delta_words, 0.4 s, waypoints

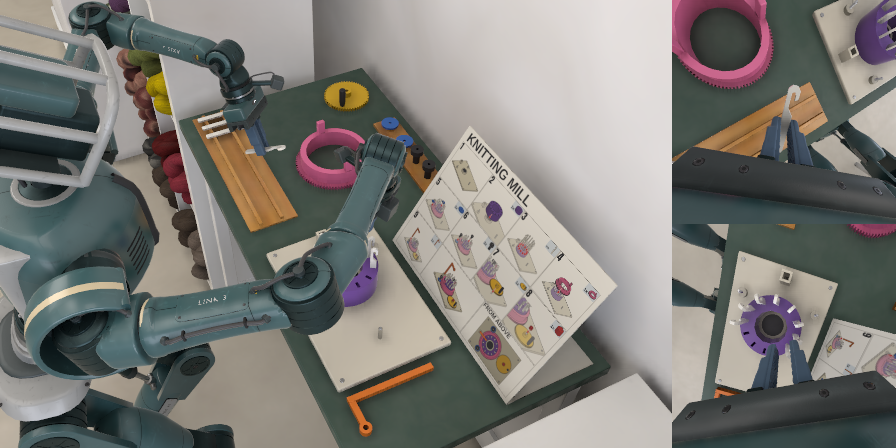R 49 983 868, -13 99 11, 57 -2 82, 17. L -162 1024 1139, 29 93 -24, -27 -16 -95, 11. Base. Camera 1143, 0 74 67, 100 0 0

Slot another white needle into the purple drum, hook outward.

R left 30 up 25 away 21 tipaway 4 cw 46 tipleft 17 L right 47 up 23 near 65 tipnear 4 cw 18 tipright 10 close 11 B500500500
